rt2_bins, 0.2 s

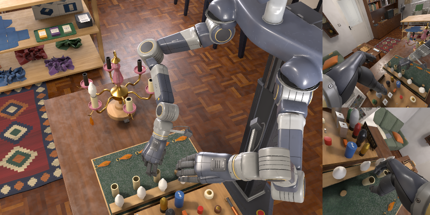R 493 44 86, 0 0 -100, 81 58 0, 40, tips 15 19 124, 24 74 126, 7 74 125, -10 40 66, -21 39 60. L 486 310 432, -7 -42 -91, -85 50 -16, 96, tips 15 12 123, 21 -106 124, 4 -106 125, -13 -107 122, -28 -104 102. Base. Camera 830 738 1217, -32 -62 -72, -89 45 0

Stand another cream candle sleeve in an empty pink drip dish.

0 128 128 124 128 128 128 149 128 128 128 128 128 128 128 128 128 128 128 128 128 128 128 128 128 128 128 128 128 0 128 128 128 128 128 128 128 128 128 128 128 128 128 128 128 128 128 128
